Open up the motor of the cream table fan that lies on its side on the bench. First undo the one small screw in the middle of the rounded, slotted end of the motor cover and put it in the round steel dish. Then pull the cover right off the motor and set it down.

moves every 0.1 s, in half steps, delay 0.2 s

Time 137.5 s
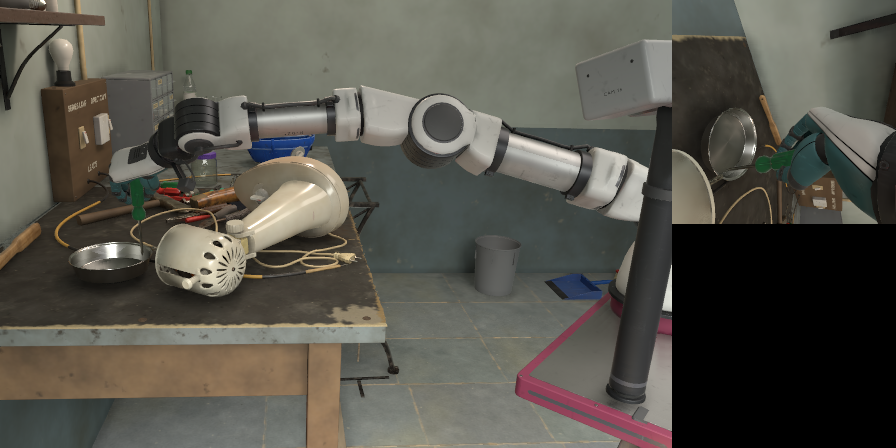C517 R410570517485572568401490488009t511534624i520563626m503554625r488547620e541533494

R516444507495506514500t508527489m501497499
R540426516489512517500i500471487m500498499
R570410519479520522500r500499500
R590408533474526522500
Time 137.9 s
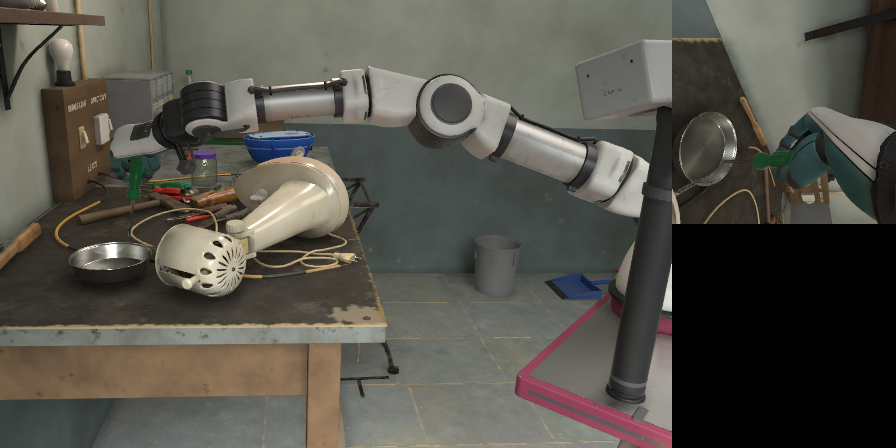C517 R411559518480571567402480492010t514534624i523563626m504553625r488549620e544525495

R595420540472526518500
R595436548471526516500t506526490r500501500
R605440563469528518500
R618440581467532521500
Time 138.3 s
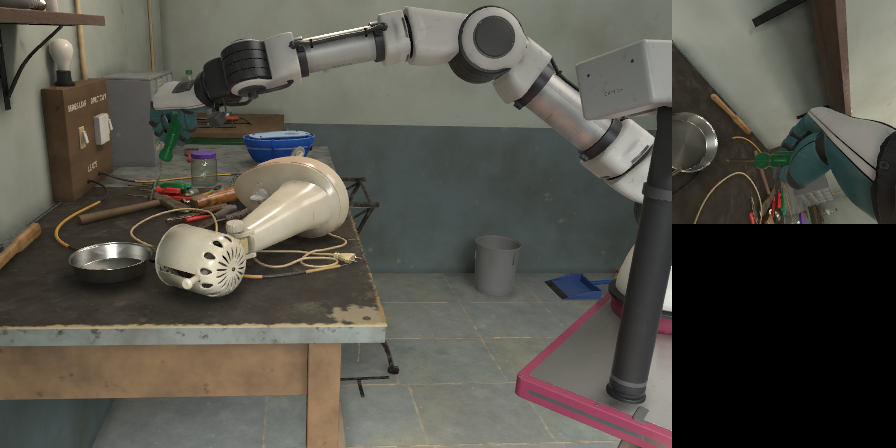C517 R431541526479581555408465517010t514533624i520563626m504553625r488548620e563494502

R627444595462534522500
R629450599462534522500m500499499r500499500
R619458595465532519500
R608466593469530518500
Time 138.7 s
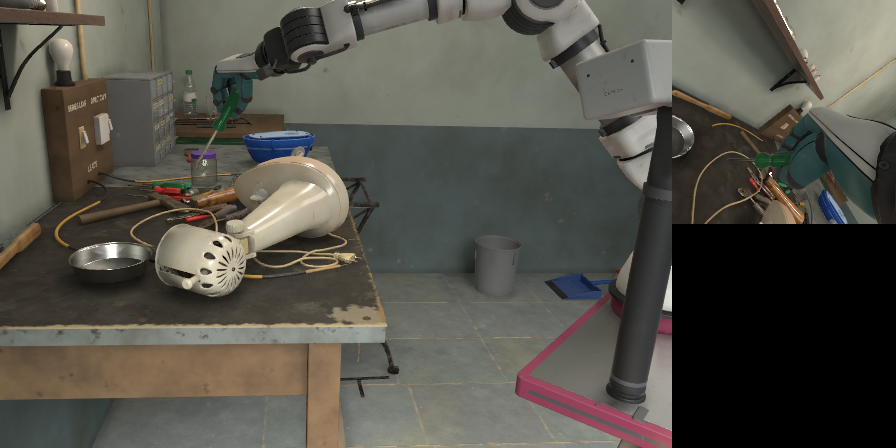C517 R456531545477589538422459547010t514533624i519563626m504553625r488549620e586476508

R600474595469528518500e570466508
R592482598471528516500m500499500r500501500
R591488605472528518500
R585500611472528518500t506524491i500474489
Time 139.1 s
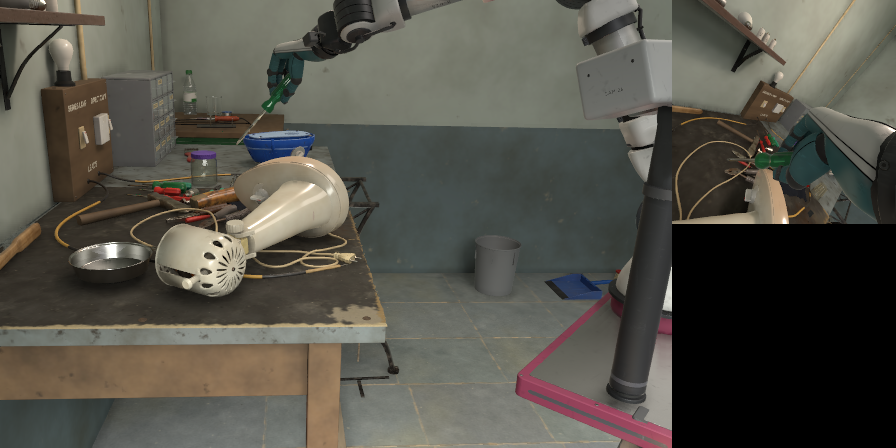C517 R474526562471593524437463568010t514533624i519563626m504553625r488548620e598470510

R578506609474526516500t505521492i500476490m500501500
R573514615475524515500t505519494i498479492
R570520621474524516500t507519494
R560528620475524515500
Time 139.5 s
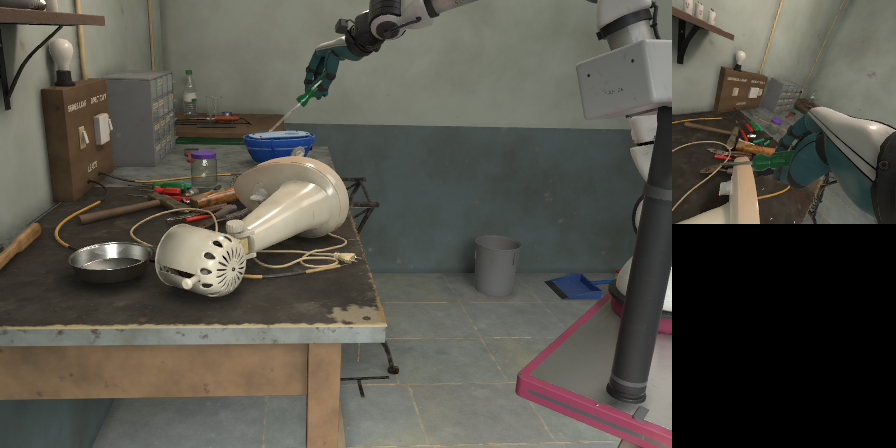C517 R491527585463592512456472585011t513533624i520563626m504554626r488549620e608467515

R550534616478522515500i499478491m501494496
R534542606481520515500t506523491i498476490m501493496r500499500
R518546594483518512500t506527490i498474489m501493497e486540567
R504550581486514509500t506529488i499474488e478544562
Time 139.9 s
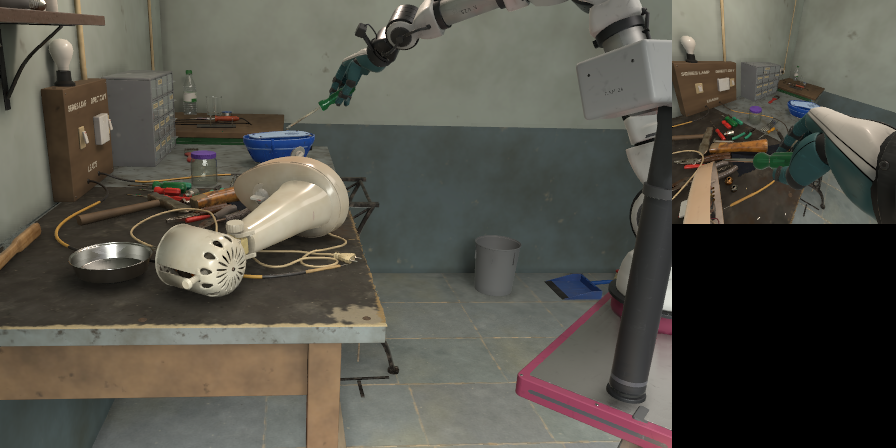C517 R502534611455589502474484595011t515532625i522562626m504553624r488549620e612471529

R492548561490510507500t505529488m500496498r500501500e475542553
R482544546493508504500e470542543
R471546539496506504500e464546541
R463548534497504503500i500473488r500499500e459548538
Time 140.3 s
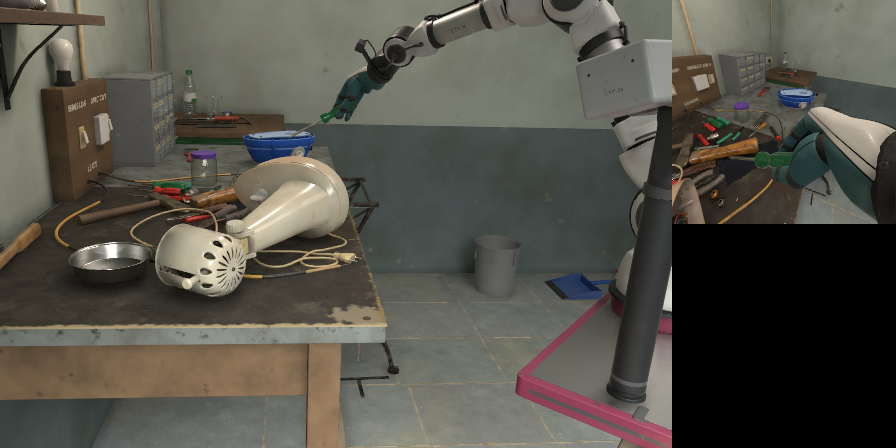C517 R502545627449586498484493598010t516532625i519562626m504551624r488549620e609479541

R456554530497504503500e453554535
R448556523e447558530
R441560522e441564527
R435560519t508526490r500501500e437570526
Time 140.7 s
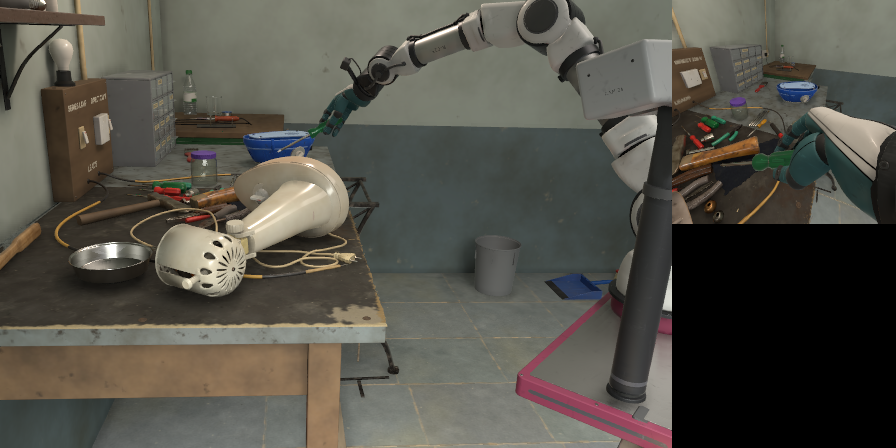C517 R492558635448585497487495599007t513534624i526561626m504551624r488548620e598492551

R434562518e438576524
R435560516t511525490i493473487m500497499e440580523
R437560517e441588522
R440556515t512526490m501498499r500499500e445590517
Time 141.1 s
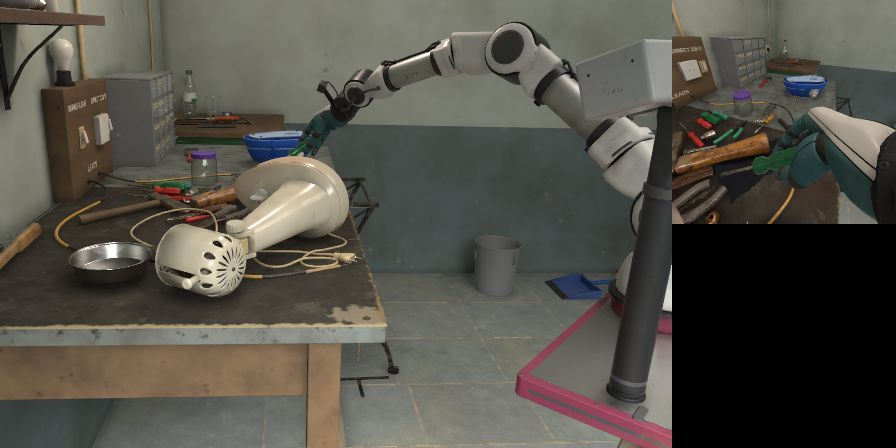C517 R480570638448585497487495599006t512535624i526561626m504551623r488549620e588503555

R451546511e455582513
R468528508i496473488e469558507
Rm500501500r500501500
hold
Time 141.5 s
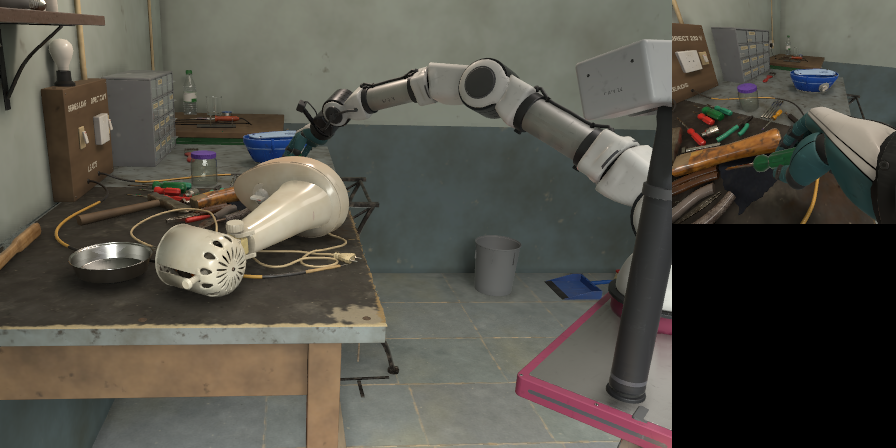C517 R468582642448585497487495599008t515534624i523563626m505549623r488548621e576523559

Ri496471486
R500496497t508526489r500499500
R500502497500496500500t508524491i496475489
R497514497500492500500t508523492i497476490m500501501
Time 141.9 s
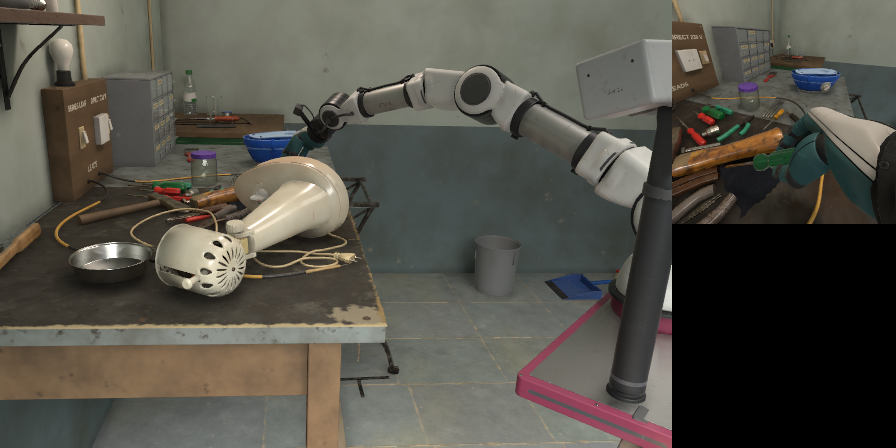C517 R468582642448585497487495599008t516534624i523563626m504550623r488549621e576524559

R496522499500486500500t505522492i500476491r500501500
R491524495500484500500t499521492i503477491m500501501
R497522497499486501500t498520493m500497498
R498522496m500496497
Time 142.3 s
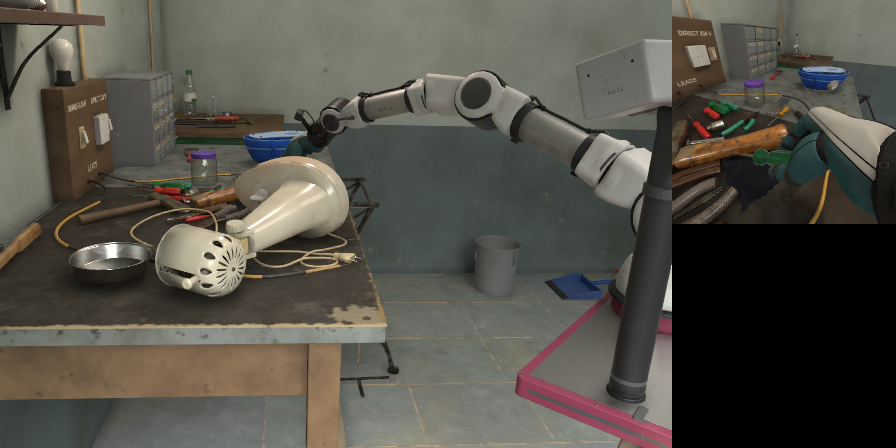C517 R467586642448585493479495598010t520533625i522564627m504552624r488549620e577527561

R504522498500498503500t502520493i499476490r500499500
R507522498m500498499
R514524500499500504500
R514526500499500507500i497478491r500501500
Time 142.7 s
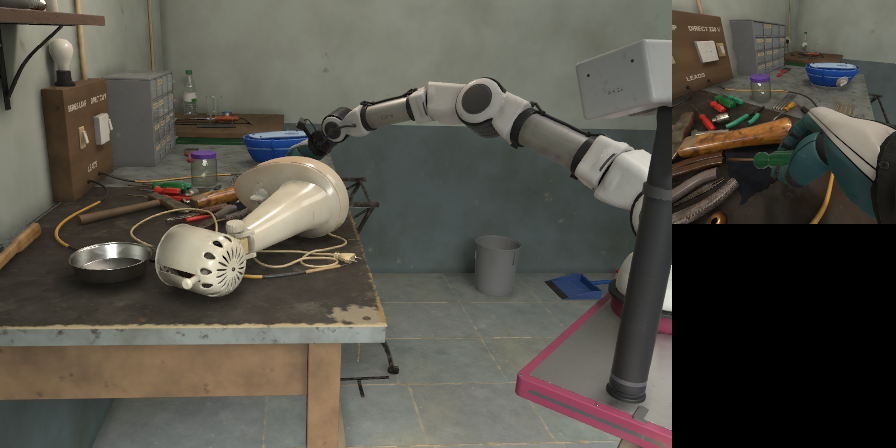C517 R466591642447585491475495597010t517532625i522562626m504551623r488549621e578531564

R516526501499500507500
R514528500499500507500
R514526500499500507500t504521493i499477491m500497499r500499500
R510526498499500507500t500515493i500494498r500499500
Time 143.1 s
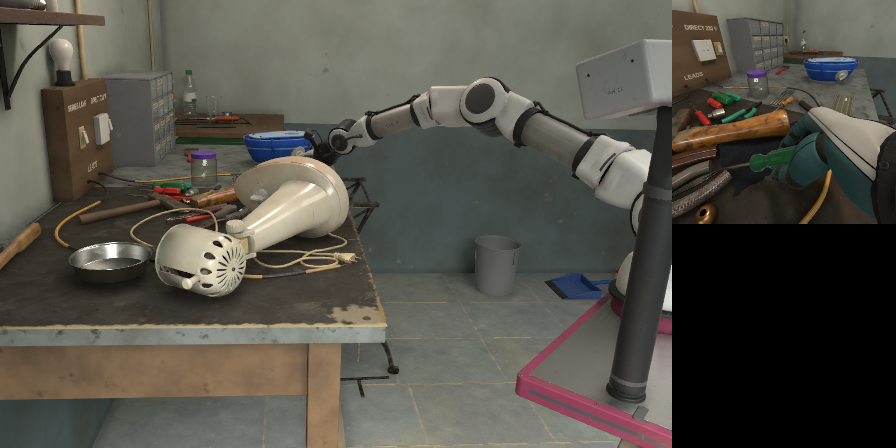C517 R470598642443582490475495597000t518541622i520551622m504549623r488549621e581531567

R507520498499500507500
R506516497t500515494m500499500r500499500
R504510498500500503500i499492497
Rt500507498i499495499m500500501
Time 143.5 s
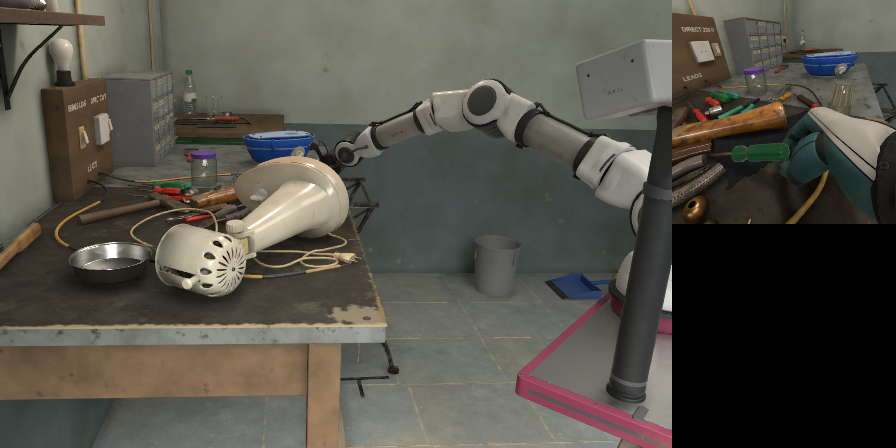C517 R471603643440579489476495597000t516544621i521553623m504548623r488548621e583532568

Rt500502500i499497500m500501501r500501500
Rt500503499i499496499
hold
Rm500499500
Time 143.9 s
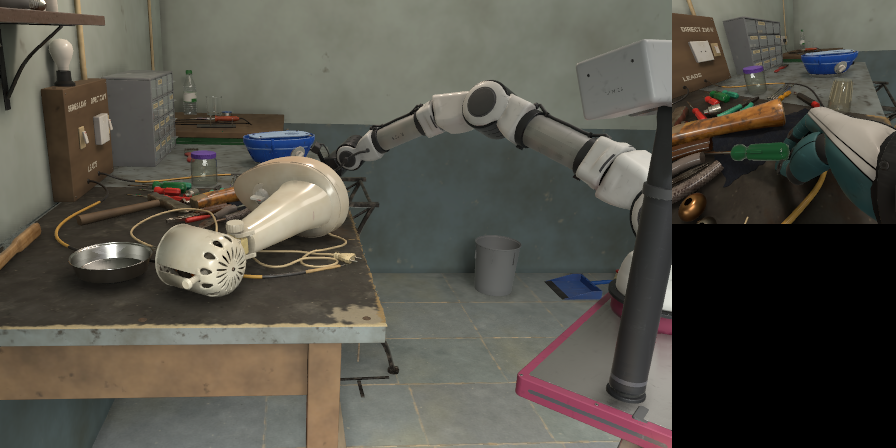C517 R471604643439579489476495597000t516542623i520553625m504548624r488548621e583532568

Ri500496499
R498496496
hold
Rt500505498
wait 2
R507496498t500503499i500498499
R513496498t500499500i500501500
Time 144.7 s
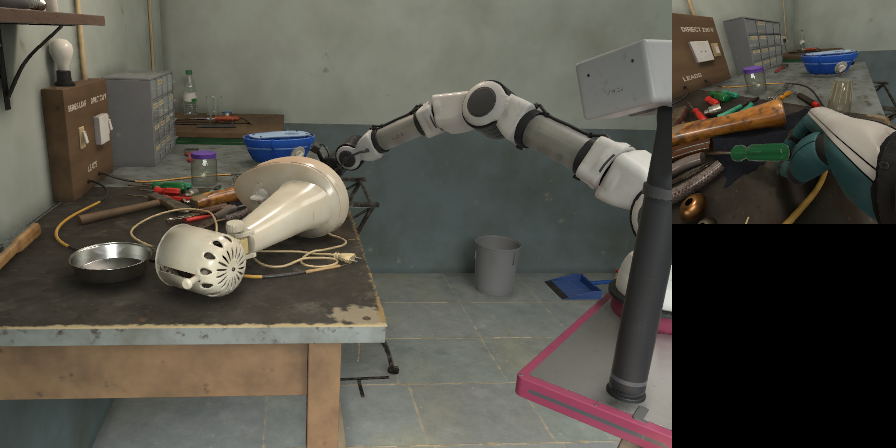C517 R471604643439579489476495597000t516542623i520553625m504548624r488549621e583532568

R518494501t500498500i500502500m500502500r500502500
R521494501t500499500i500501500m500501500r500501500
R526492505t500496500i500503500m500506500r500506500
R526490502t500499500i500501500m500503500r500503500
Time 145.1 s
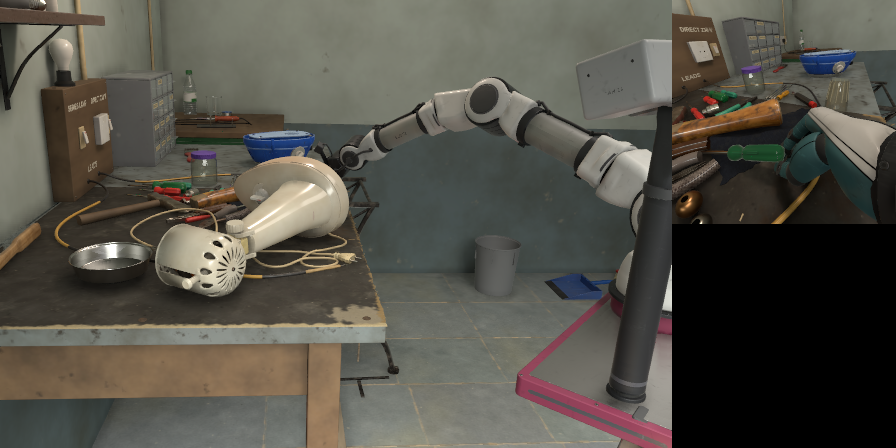C517 R474604643439579489476495597000t516540623i521554625m504548624r488550621e584530568

R526486502t500485501i500513500m500514500r500514500
R524478501t499482501i500513500m500515501
R521456501t499482501m500516502r500511501
R518434501t499495500i500505500r500509501
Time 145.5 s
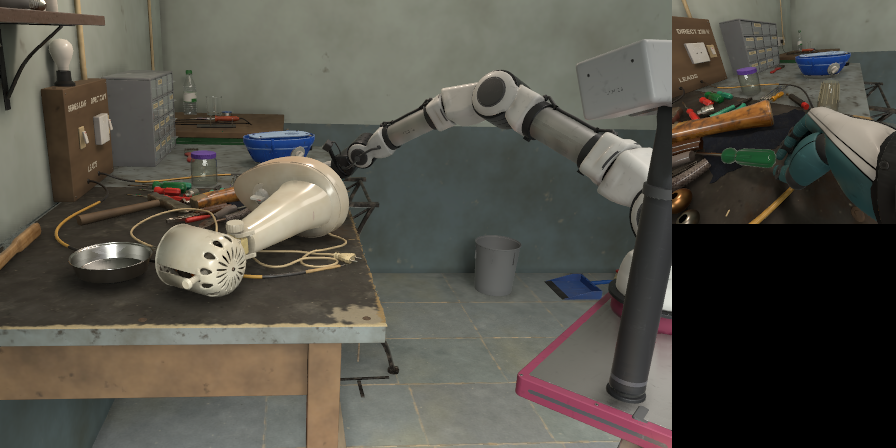C517 R480602645439579489476495597021t516528624i521565625m504561624r488562621e589526570

R517422502t500501500
R514422500m500501500e525468496
R508446497
hold
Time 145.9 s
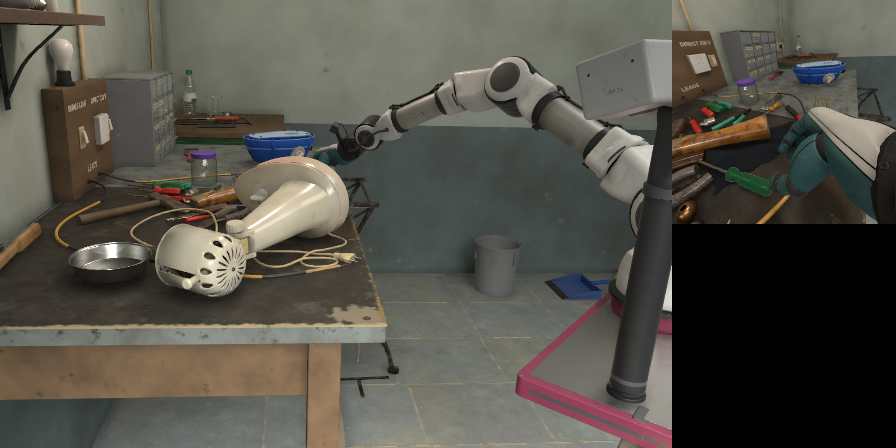C517 R483590645439579489476495597033t515522624i521570625m504570626r488570622e594520570

hold
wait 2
Rt500497501i500506502m500496498r500499500
Rt500486502i498517502m501483486r500487493
Rt500474501i496528500m501477470r501474477
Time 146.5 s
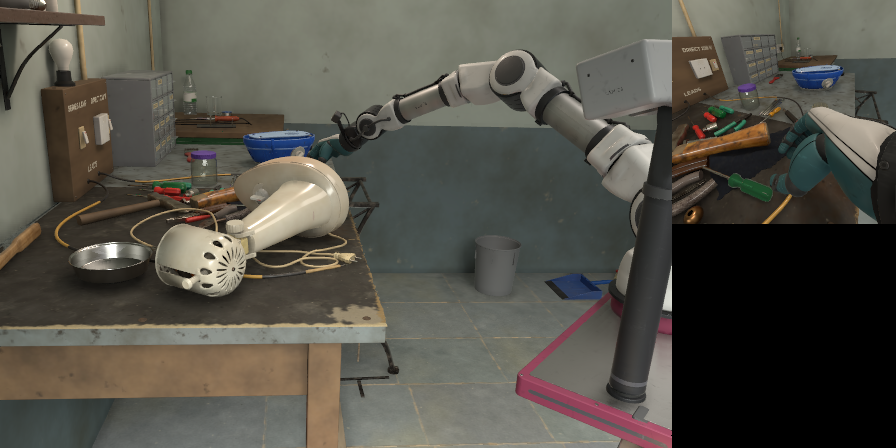C517 R483585645439579489476495597032t515523624i521570625m504570625r488571622e595517569

Rt500470498i495527497m502480457r502472457
Rt500478497i496518497r502484454
Ri498508498m501499483r501496472
Rm500500493r500501489
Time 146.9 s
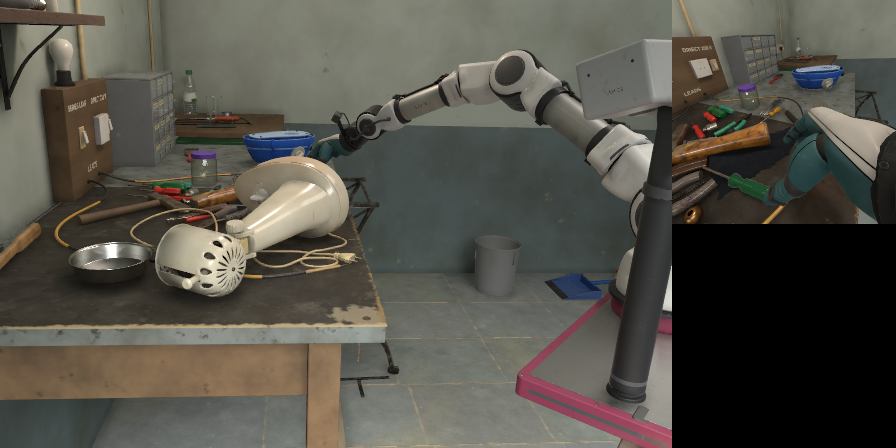C517 R483586645439579489476495597063t515494625i516601625m505544586r490541586e595517569

Rm500500496r500501497
Rr500500498
Re507510510
Re515516517
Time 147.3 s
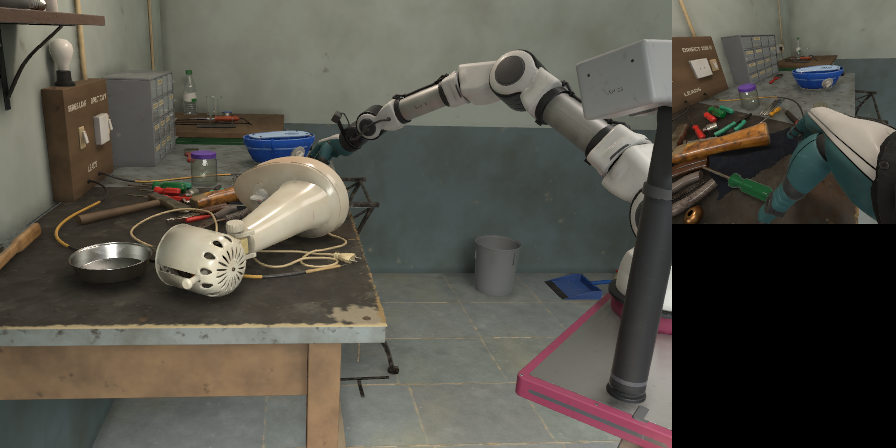C517 R483586645439579489476495597072t515488623i515605624m506544575r490540567e595517569

Re520520522
Re522524523
Re523528525
Re525532526
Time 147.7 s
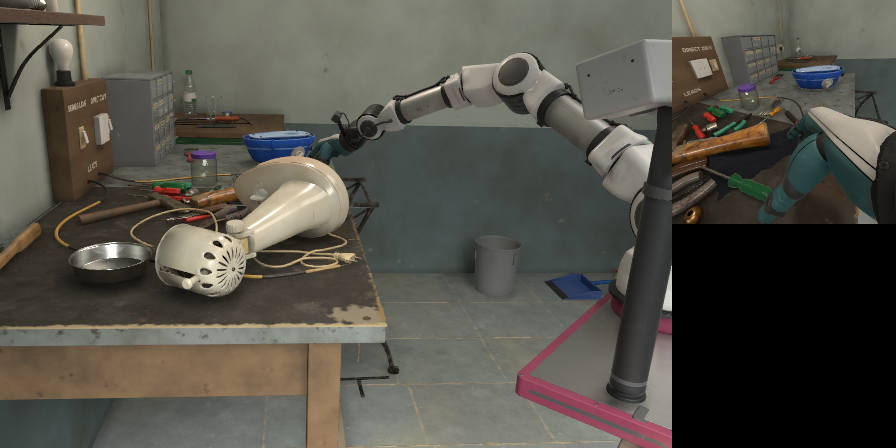C517 R483586645439579489476495597072t515488623i515606624m506544574r490540566e599520573

Re525536526
Re526542528
Re525548529
Re523552528
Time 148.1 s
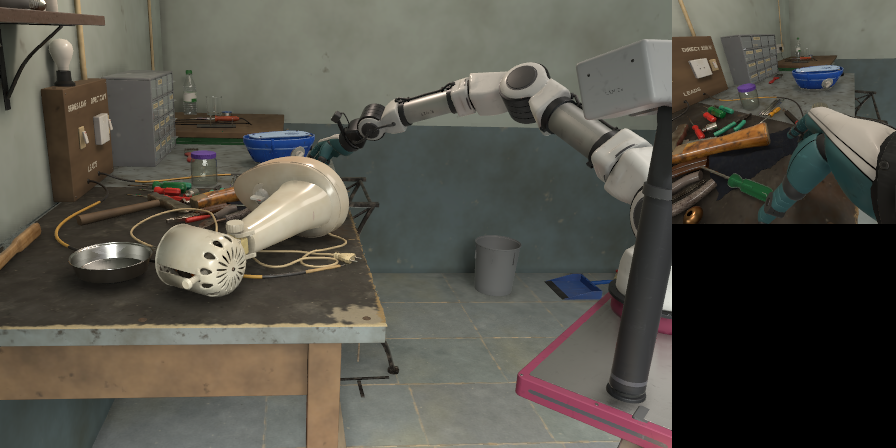C517 R483585645439579489476495597072t515488623i515606624m506544574r490540566e605527578

R505492494499502501500t500513502i500493502e526544525
R519478485493504504500t500516501i500489502e534508513
R537458475487508507500t500514498i500488501e548468504
R562432460480514509500t500510493i500489495e574436498
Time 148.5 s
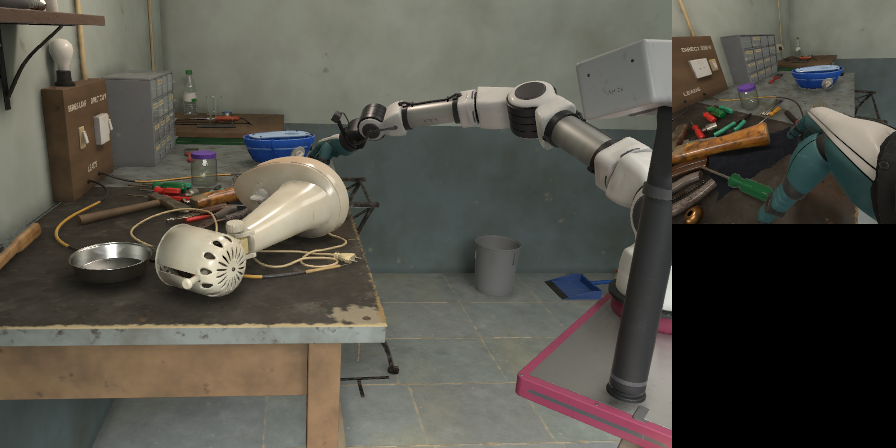C517 R484585645439579489476495597068t515491624i515604624m506544574r490540566e609534582

R578418447475518512500t501511486i500490490e590422489
R586412441472520512500t501510485i501488483e596418480
R582418437471522514500t501511489i501489487e591424473
R573426428468522514500t501512495i501490493
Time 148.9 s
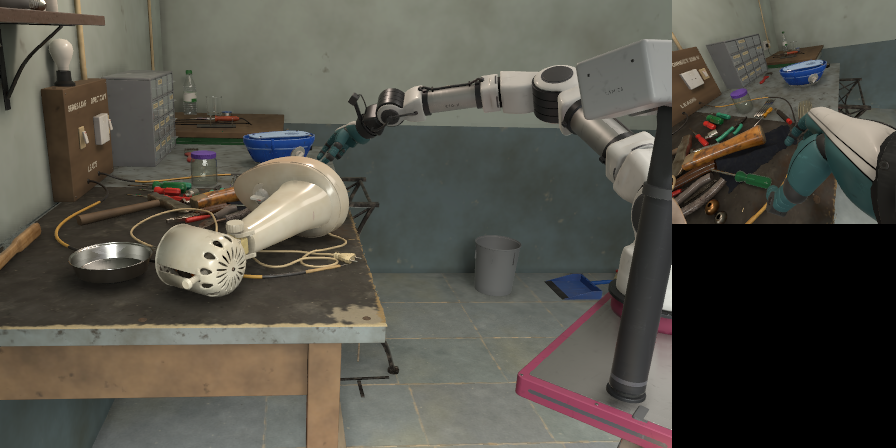C517 R497571637431571485488509599037t516512614i515584618m506544574r490540566e628517581

R564436417467522515500i501490498
R555444404465524517500t501510500i501488500
R545454391464526515500i501490500
R533466377459528517500i501495500
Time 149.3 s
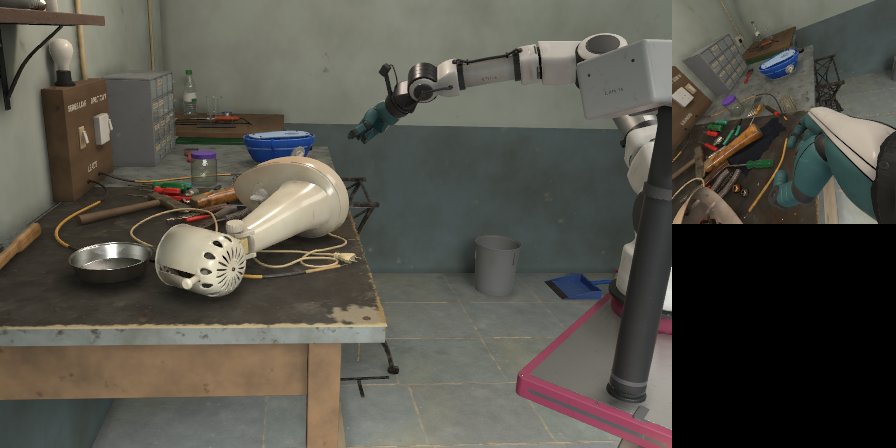C517 R512556622422560483502530595017t517525607i517570608m506544574r490540566e645502573

R524478369458528518500i500499499e531440444
R517486357457530520500t500497498i501495498m500500499r500500499e521438437
R510492353457530520500t500501499i500498500m500500501r500501500e506436432
R503496354458530518500t500501499i500498500m500500501r500501500e494438428
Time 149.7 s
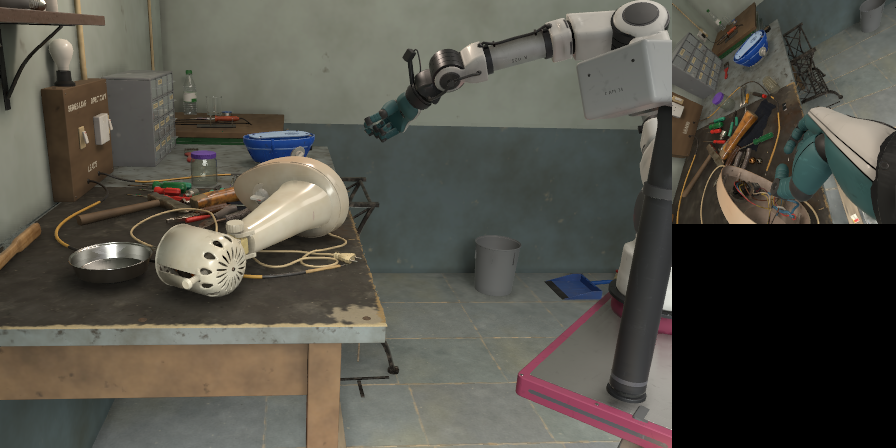C517 R518550600413546485514553583008t518530607i518563608m506543574r490540566e651490563

R497500354458530518500t500500501i500501501m500500501r500500501
R489508357458530518500t500501499i500498499m500500499r500499500
R479514362457530520500t500500501i500501500m500501500e454452426
R469522369460528520500t500502499i500498499m500500499e443468447
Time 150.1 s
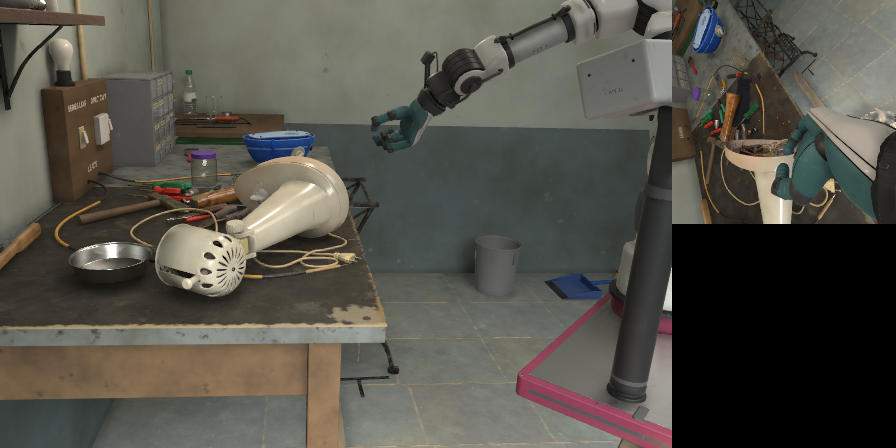C517 R519549568404528496521580556007t517530606i518561608m506543575r490541566e648473542

R459530374460528520500t500501501i500501501m500500501e436490484
R451536380461528518500t500501500e424520528
R441542387461528518500e406544559
R430550390461528518500e380566572
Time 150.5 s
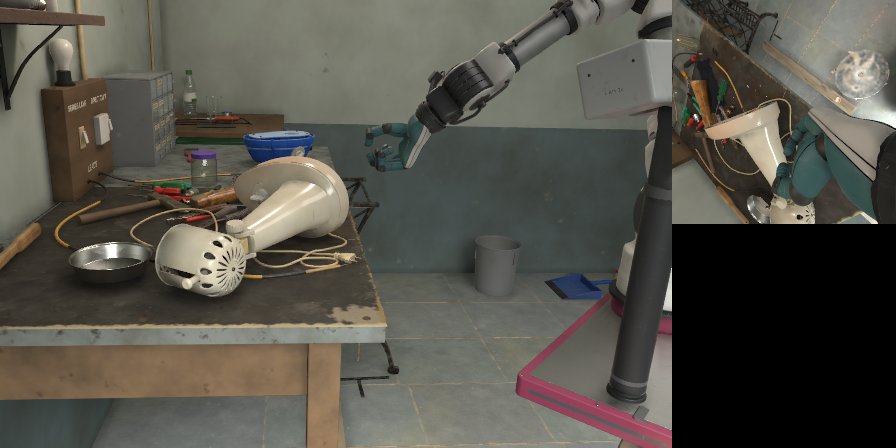C517 R512554542402516510518595526006t517532606i518561608m506543574r490540566e635471538

R423556395461530518500e361580566
R418560398461528518500e350590548
R410564394461528518500e340602530
R402570388457532520500e328620508
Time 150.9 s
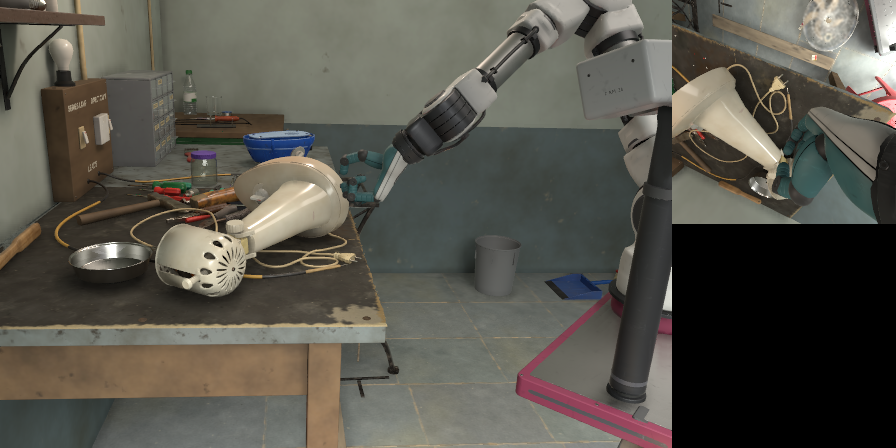C517 R498565520404508527507600496006t517532606i518562608m506543575r490540566e607486550

R393578383455534521500e324634485
R404572404462528520500
R420562430471522514500
R444546463480512509500
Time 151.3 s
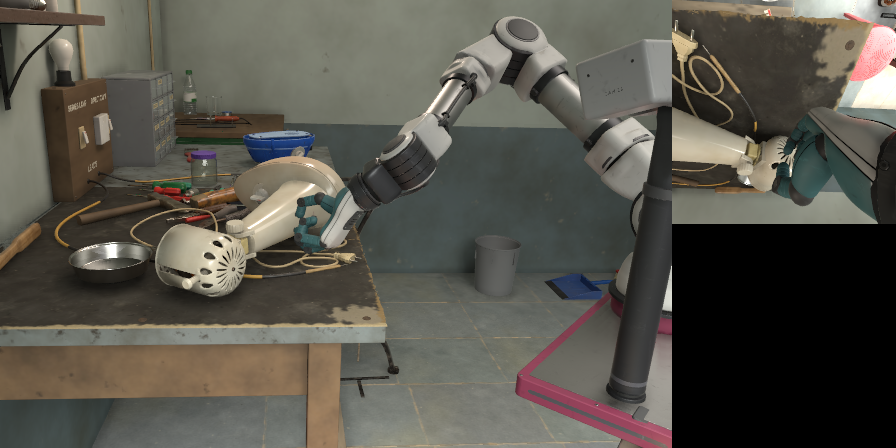C517 R480579501410507544492595470006t517532606i518562608m506543575r490540566e580505549

R461532486490506505500
R469526507496502504500
R469528512
R469528518
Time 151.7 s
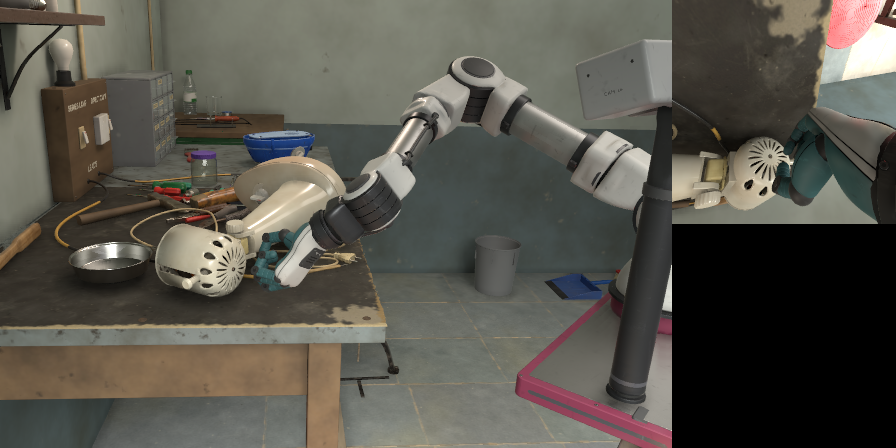C517 R467590491415508553482588457006t517532606i518562608m506543575r490540566e564521544

R474526516
R485514510
hold
hold
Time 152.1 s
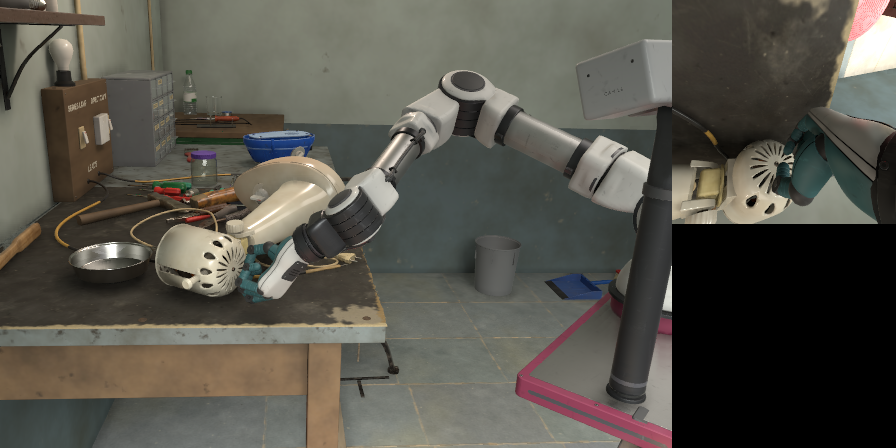C517 R460596494416507553480588457006t517532606i518562608m506543575r490540566e561527544

R503496500
hold
hold
R503498500
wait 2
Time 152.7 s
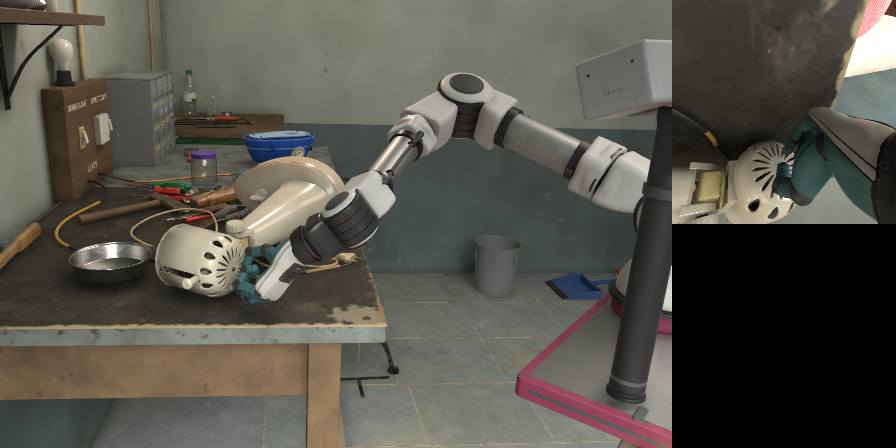C517 R459597495415507553481588456006t517532606i518562608m506543575r490540566e561528544

R501496499
hold
R500496500
R494498503
R489498506
R489498506
R489496506
